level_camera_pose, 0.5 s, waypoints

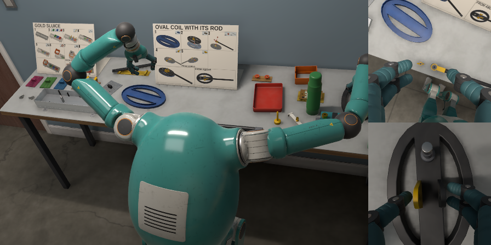R 572 1188 1280, 13 95 30, 92 0 -39, 50, tips 0 -34 146, 12 33 147, -12 33 147. L -323 933 1317, 5 95 30, 100 -5 0, 50, tips 0 34 145, 12 -33 147, -12 -33 147. Base. Camera 1234, -11 69 72, 99 16 0
R643797570513595530592500461050t500500500i500500500m500500500 L419733579505595530600495500050t500500500i500500500m500500500 B500500500

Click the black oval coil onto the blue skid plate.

R643797570513595530592500461021t500525493i500479496m500479496 L419733579505595530600495500049t500501501
